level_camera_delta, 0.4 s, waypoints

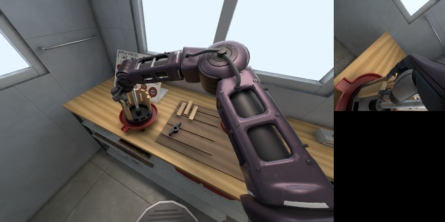R -202 336 393, 4 99 13, -87 -3 49, 17, tips 13 19 104, 13 60 106, 5 36 62, -8 34 55, -18 33 49. Base. Camera 526, 0 70 71, 100 0 0

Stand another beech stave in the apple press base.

R649521517512497492501t500500500i500500500m500500500r500500500l500500499 B500500500
